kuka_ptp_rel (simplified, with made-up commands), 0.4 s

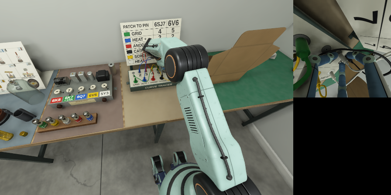R joints -7 47 61 -48 64 107, 658 -82 71, 17 -63 -76, 16 -74 65, 27, tips 0 -21 146, 19 11 146, -19 11 146. Torso joints 205. Base. Head -10 56. Camera 46 198 621, 55 -10 -83, -17 -98 0

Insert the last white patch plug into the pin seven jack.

PTP_REL {A1 5.42, A2 -0.55, A3 -6.30, A4 20.81, A5 0.63, A6 -18.40}
GRIP(30.9)
SET_thumb({thumb_x 0.0, thumb_y -1.2, thumb_z 0.0})
SET_index({index_x -2.9, index_y -1.7, index_z 0.0})
SET_middle({middle_x 2.1, middle_y -2.2, middle_z -0.1})
